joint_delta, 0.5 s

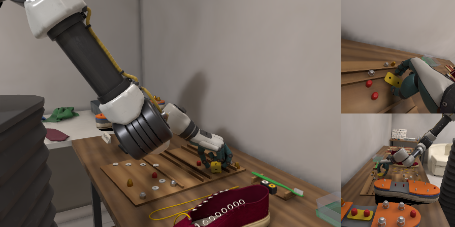R joints -4 33 78 -16 -79 111, 322 -603 34, 11 -22 -97, -24 -95 19, 40, tips 15 19 124, 24 74 125, 6 74 125, -10 40 66, -21 39 59. Torso joints 419. Base. Camera -530 -368 418, 97 -10 -24, -10 -99 -1

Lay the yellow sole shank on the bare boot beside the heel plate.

R505495487494509502494t500505500i500495500m500495500r500500500l500500500 B500500500
